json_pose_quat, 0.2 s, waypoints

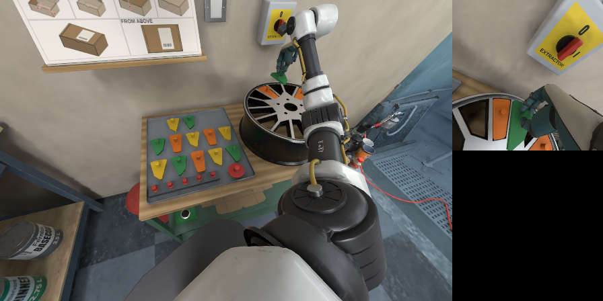R 456 -697 1063, 0 1 -100, 83 -55 -1, 9, tips 15 34 124, 24 58 125, 6 58 125, -9 40 62, -20 38 55. Base. Head -40 49. Camera 91 -57 1371, 44 -42 -80, -63 -77 5
{"arm": {"position": [0.456, -0.697, 1.063], "rotation": [0.005, -0.881, -0.473, -0.001], "gripper": 0.009, "thumb": [0.015, 0.034, 0.124], "index": [0.024, 0.058, 0.125], "middle": [0.006, 0.058, 0.125], "ring": [-0.009, 0.040, 0.062], "little": [-0.020, 0.038, 0.055]}, "base": [0.000, 0.000, 0.000], "head": [-0.691, 0.851]}

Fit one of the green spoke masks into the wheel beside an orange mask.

{"arm": {"position": [0.470, -0.732, 1.031], "rotation": [0.002, -0.883, -0.470, 0.001], "gripper": 0.000, "thumb": [0.016, 0.045, 0.121], "index": [0.023, 0.054, 0.124], "middle": [0.006, 0.055, 0.123], "ring": [-0.009, 0.040, 0.063], "little": [-0.020, 0.039, 0.055]}, "head": [-0.689, 0.851]}
